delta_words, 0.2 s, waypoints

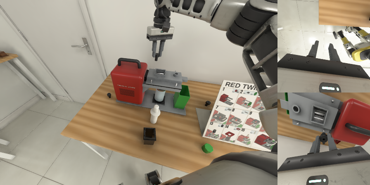R 96 203 489, 0 100 -1, -96 0 -26, 24. L -382 156 163, 0 100 0, 91 0 -41, 34. Base. Head -16 45. Camera 512, 0 71 71, 100 0 0

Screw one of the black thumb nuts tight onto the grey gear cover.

R left 1 down 43 away 10 cw 1 close 24 L right 1 B500500500
